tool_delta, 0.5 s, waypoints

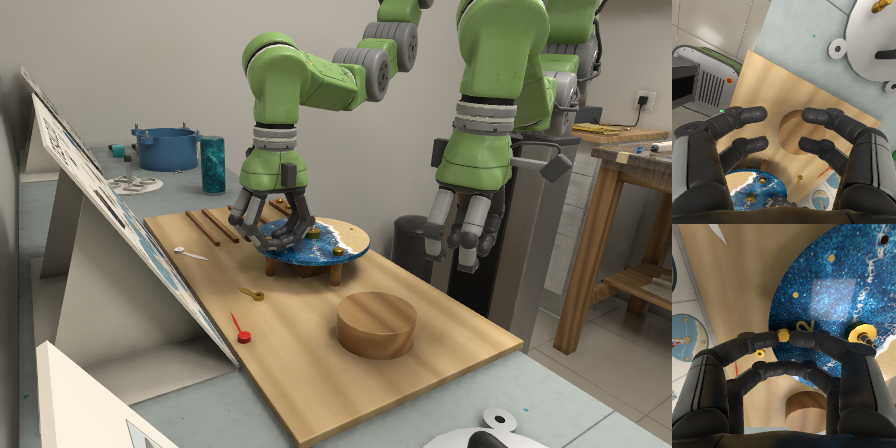R -79 272 626, 0 100 -3, 83 1 55, 10, tips 18 -12 131, 18 13 131, -18 5 130, -18 -5 130. L 158 213 481, 0 100 0, -52 0 -85, 33, tips 18 25 131, 18 -25 131, -18 -25 130, -18 24 131. Base. Camera 340, 2 35 94, 100 -6 0

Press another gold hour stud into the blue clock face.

R501501507499500500490t500515490i500479486m500480485r500519486 L499501501500500500499t500499500i500500501m500500500r500500500 B500500500
